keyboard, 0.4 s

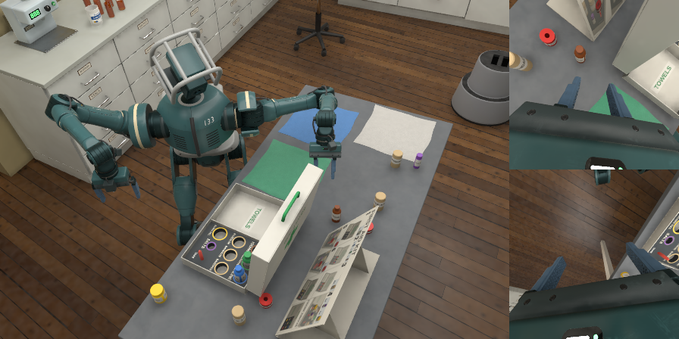R -545 1114 917, 0 100 0, 100 0 8, 110. L 165 1190 1031, -4 87 -50, -100 0 8, 48. Base. Camera 1343, -6 74 67, 100 8 0

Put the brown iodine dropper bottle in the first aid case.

L> d33 f21 s68 e8
